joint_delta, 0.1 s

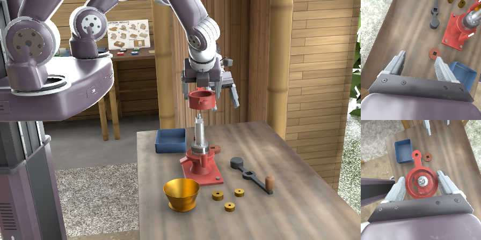R joints -16 29 24 98 61 39 49, 421 47 263, -5 56 -82, 100 8 -1, 80. L joints 29 46 41 63 52 47 42, 497 285 144, 23 -52 -82, -92 -39 -1, 76. Torso joints 838. Base. Camera 453 -956 552, -9 93 -35, 100 8 -5

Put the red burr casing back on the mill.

R490542514467500511449489 L499500500500501499500500 B500500500
